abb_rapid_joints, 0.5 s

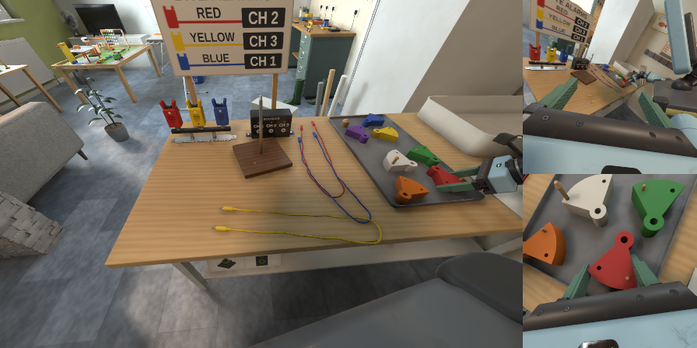R joints 95 104 -81 86 -48 50 -63, 410 -654 22, 53 26 -81, 44 -90 0, 69. L joints 30 52 59 134 -46 74 -4, 318 323 328, 46 -88 -7, -85 -46 23, 110. Torso joints 319. Base. Head -15 46. Camera 219 -21 420, 67 -18 -72, -26 -97 0
T_ROB_R: MoveAbsJ [94.8,104.4,-81.5,85.6,-47.9,50.0,-62.5], vmax, fine, tool0;
T_ROB_R: g_MoveTo 69.2;
T_ROB_L: MoveAbsJ [29.9,52.3,59.4,133.8,-46.2,73.9,-4.0], vmax, fine, tool0;
T_ROB_L: g_MoveTo 110.0;
Set_torso [318.5];
Set_base [0.0,0.0,0.0];
Set_head [-15.1,46.0];

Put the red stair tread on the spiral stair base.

T_ROB_R: MoveAbsJ [98.6,106.0,-76.8,87.2,-52.9,56.7,-56.2], vmax, fine, tool0;
T_ROB_R: g_MoveTo 59.2;
Set_base [0.0,-0.1,0.0];
Set_head [-15.3,46.0];
